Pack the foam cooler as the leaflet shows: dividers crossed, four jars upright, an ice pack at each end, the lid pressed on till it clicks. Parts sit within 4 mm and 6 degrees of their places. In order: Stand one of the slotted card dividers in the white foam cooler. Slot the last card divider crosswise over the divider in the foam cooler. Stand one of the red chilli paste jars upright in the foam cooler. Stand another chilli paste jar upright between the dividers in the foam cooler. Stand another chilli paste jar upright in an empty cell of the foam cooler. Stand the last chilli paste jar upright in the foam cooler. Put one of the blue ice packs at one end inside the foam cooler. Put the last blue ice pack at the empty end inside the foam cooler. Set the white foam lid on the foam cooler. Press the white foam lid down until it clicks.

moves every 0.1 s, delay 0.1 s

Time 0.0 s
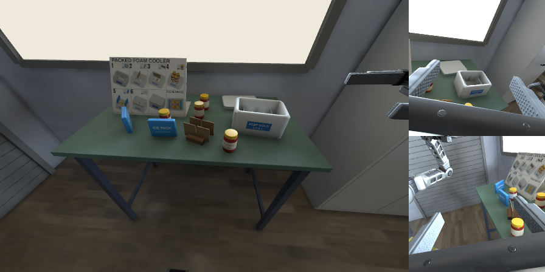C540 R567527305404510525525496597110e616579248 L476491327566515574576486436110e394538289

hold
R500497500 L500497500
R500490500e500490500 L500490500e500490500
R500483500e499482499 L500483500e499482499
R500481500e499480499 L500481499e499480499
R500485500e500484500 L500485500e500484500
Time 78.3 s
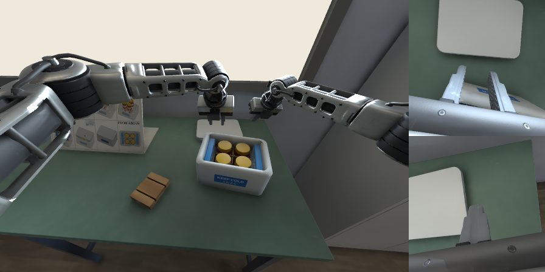C540 R556594387488587549599510507000e591543294 L512582364511590542599494487035e441528310

R493522510503499502500 L469516535503498498500
R499513504502500501500 L470518534504498498500
L471521534504498498500
L473525531503498498500
R500500500 L477526527503497498500
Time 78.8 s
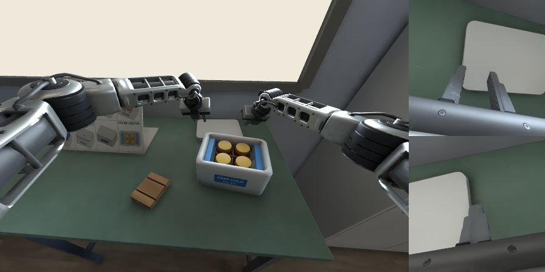C540 R552603393486584552599512508000e583549297 L494592384513587548599491491035e434536310

L485524518503498498500
L492520510502499498500
L496511504
hold
hold
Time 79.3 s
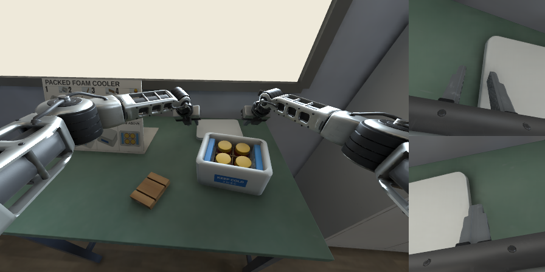C540 R552603393486584552599512508000e583549297 L487603393514585551599488493035e434544309

L500500500
hold
L501500500500500500465
hold
hold
hold
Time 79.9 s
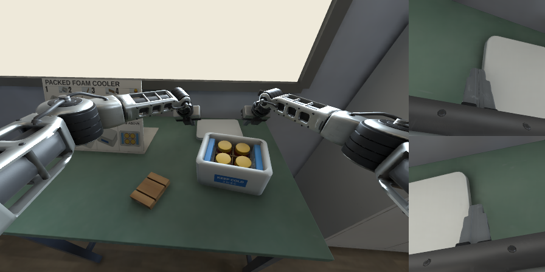C540 R552603393486584552599512508000e583549297 L487603393514585552599488493000e434544309

R500505500 L500505500
R499513500 L500514500
R498518500 L501519500
R498518500 L502518500
R499513500 L502512499
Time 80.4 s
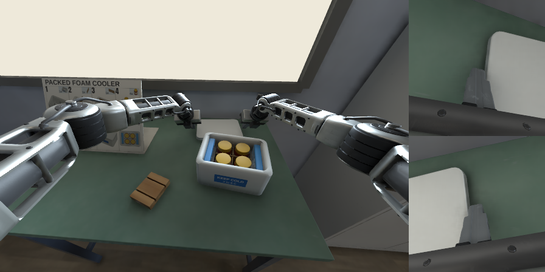C540 R551609393486584552599512508000e582551297 L487609393514585552599488493000e435547309

L502506499
R500501500 L500501500
hold
hold
R495500500 L504499501
R492500500 L507499501
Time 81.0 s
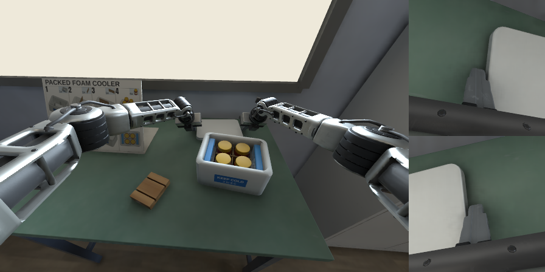C540 R551611393486584552599512508000e581553297 L488612392514585552599488493000e436548309

R494500500 L506500500
R497498500 L503498499
R497488500 L503488499
R497475500 L503475500e496483501
R498464500 L503464500
